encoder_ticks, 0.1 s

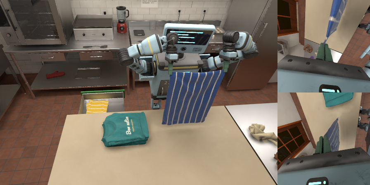R joints 153 35 -78 108 122 -109 -10, 316 -145 1388, 36 -1 -93, -93 0 -36, 2. L joints 162 48 -89 110 -56 108 -23, 318 225 1389, 35 0 -94, -94 1 -35, 2. Torso joints 489. Base. Camera 1169 -465 2004, -74 11 -67, 12 99 3
3790,2451,1163,3276,3433,808,1939,2,3887,2599,1040,3303,1412,3272,1786,2,489,0,0,2048

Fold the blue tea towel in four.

3789,2455,1166,3282,3439,811,1945,0,3888,2600,1040,3310,1416,3273,1795,0,489,0,0,2048
